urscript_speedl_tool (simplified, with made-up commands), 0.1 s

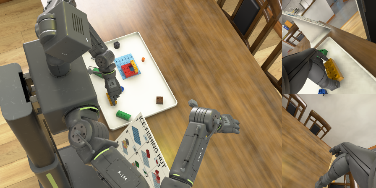R 301 1181 522, 0 100 0, 93 0 36, 81, tips 13 -10 103, 18 89 104, 3 90 105, -11 90 102, -24 88 86. L -85 1593 860, 0 100 0, -37 0 93, 41, tips 13 -4 104, 12 -78 105, 5 -37 62, -8 -34 56, -18 -32 50. Base. Camera 2377, 3 88 48, 100 -3 0

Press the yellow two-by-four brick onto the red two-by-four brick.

right: speedl(in_tool([0.000, 0.000, 0.000, 0.00, 0.00, 0.00]), a=5)
right: rq_move(0)
right: set_thumb([0.000, 0.000, 0.000])
right: set_index([0.000, 0.000, 0.000])
right: set_middle([0.000, 0.000, 0.000])
right: set_ring([0.000, 0.000, 0.000])
right: set_little([0.000, 0.000, 0.000])
left: speedl(in_tool([-0.019, 0.016, -0.059, 0.00, 0.00, 0.00]), a=5)
left: rq_move(175)
left: set_thumb([0.000, 0.000, 0.000])
left: set_index([0.000, 0.010, 0.003])
left: set_middle([0.000, 0.000, 0.000])
left: set_ring([0.000, 0.000, 0.000])
left: set_little([0.000, 0.000, 0.000])
set_base([0.000, 0.000, 0.00])
